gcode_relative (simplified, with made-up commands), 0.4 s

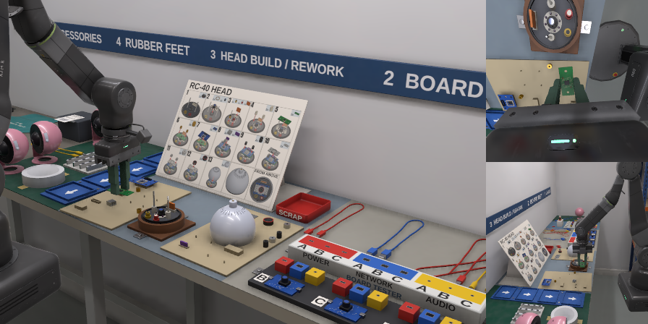R 384 -118 86, 1 1 -100, -100 4 0, 25. Base. Camera -630 -959 596, 84 43 -33, 45 -89 1

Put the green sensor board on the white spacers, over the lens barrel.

G91 G1 X12.1 Y-87.8 Z22.6 A-0.1 B0.0 C-7.5 S19.5
